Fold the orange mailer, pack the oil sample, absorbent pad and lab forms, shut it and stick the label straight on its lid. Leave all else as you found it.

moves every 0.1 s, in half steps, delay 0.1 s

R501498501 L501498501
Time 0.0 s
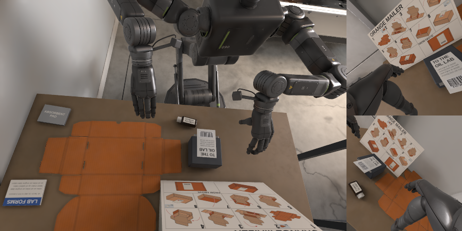C565 R493643328500600500514500401096t515488623i521606624m504606625r487607622l472604602e453592422 L584661305500600500485500599096t515512623i521394624m504394625r487393622l472396602e658625346

B499497502
B497488507
B494476515
B491465522
R492500503 B488456527
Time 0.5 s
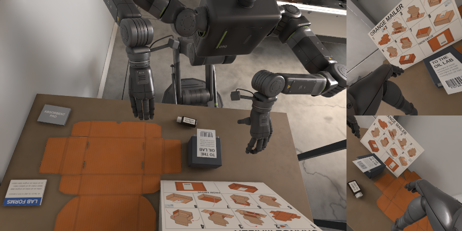C565 R490643326500600500517500402096t515488623i521606624m504606625r487607622l472604602e448592420 L582662305500600500482500598096t515512623i521394624m504394625r487393622l472396602e654625348

B486449532
B486445534
B486443535
B487446534
B487449532
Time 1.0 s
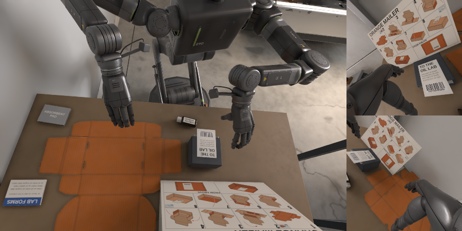C565 R473643319500600500529500404096t515488623i521606624m504606625r487607622l472604602e423592408 L566661309500600500471500596096t515512623i521394624m504394625r487393622l472396602e635625360

B488456528
B491465522
B494476515
B497487508
hold
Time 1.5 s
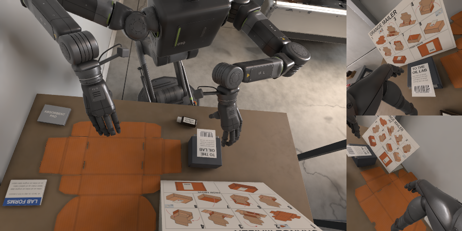C565 R463643312500600500537500407096t515488623i521606624m504606625r487607622l472604602e403591394 L557661310500600500463500593096t515512623i521394624m504394625r487393622l472396602e620625368

hold
hold
hold
hold
hold
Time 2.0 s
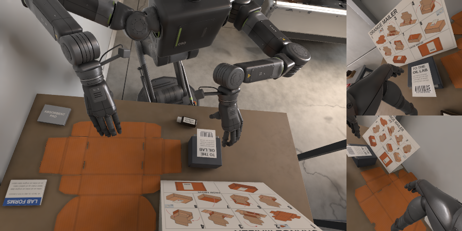C565 R463643312500600500537500407096t515488623i521606624m504606625r487607622l472604602e403592394 L558661310500600500463500593096t515512623i521394624m504394625r487393622l472396602e620625368

hold
hold
hold
hold
R494500503 L496498504m500501500r500501500
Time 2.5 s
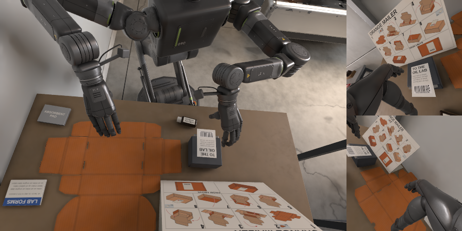C565 R463643312500600500537500407096t515488623i521606624m504606625r487607622l472604602e403592394 L558661310500600500463500593096t515512623i521394624m504394625r487393622l472396602e619625368

R468512511499506501500 L470504521500508500500t500494501i500506501m500506500r500506500l500504502
R437528521499514504500 L438510541500516500500t500489501i500511501m500512500r500512500l500509504
R410540529499520504500 L412514557500522500500t500489501i500512501m500512500r500512500
R399544532499522504500 L402514564500522500500t500488500i500512500m500512500r500512500
R396546532499522504500 L401518566500526500500t500495501i500502500m500501500r500506500l501505503e443506477
